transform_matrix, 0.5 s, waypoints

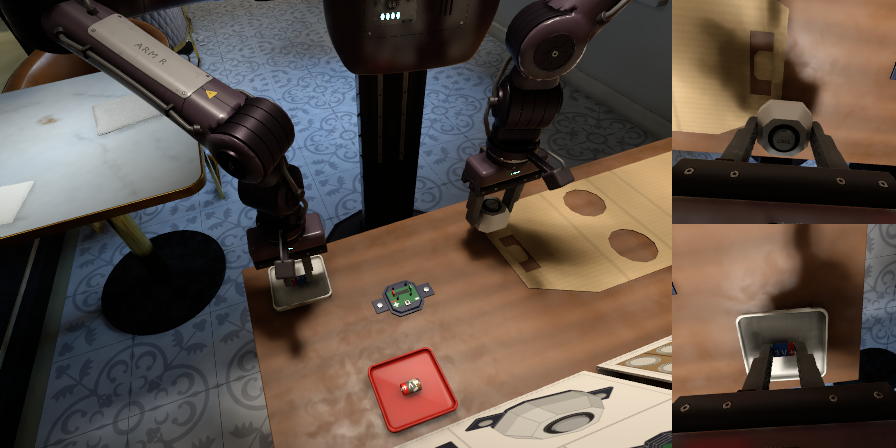R 401 -237 26, -1 0 -100, 18 -98 0, 26. L 335 103 64, 0 0 -100, 25 -97 0, 57. Base. Camera 755 -147 544, -67 -2 -75, 6 99 -9
right matrix: 0.983 0.184 -0.005 0.401 0.184 -0.983 -0.003 -0.237 -0.006 0.002 -1.000 0.026; gripper: 0.026
left matrix: 0.968 0.249 -0.003 0.335 0.249 -0.968 -0.001 0.103 -0.003 0.000 -1.000 0.064; gripper: 0.057
base: 0.000 0.000 0.000

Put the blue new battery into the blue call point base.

right matrix: 0.983 0.184 -0.005 0.401 0.184 -0.983 -0.003 -0.234 -0.006 0.002 -1.000 0.046; gripper: 0.000
left gripper: 0.048
